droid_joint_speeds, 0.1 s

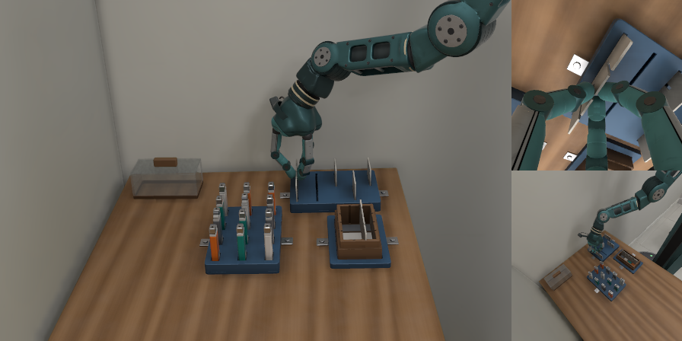R joints -13 23 54 30 -45 132, 531 140 58, 0 0 -100, -70 -71 0, 4, tips 0 -12 153, 9 5 153, -8 5 154. Torso joints 831. Base. Camera -398 1017 686, 69 -57 -44, -66 -75 -6

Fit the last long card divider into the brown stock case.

[0.00, -0.01, 0.02, 0.00, -0.01, 0.01, 1.00, 0.000, 0.039, -0.016, -0.050, -0.030, -0.023, 0.052, -0.037, -0.028, 0.000, 0.000, 0.000, 0.00]
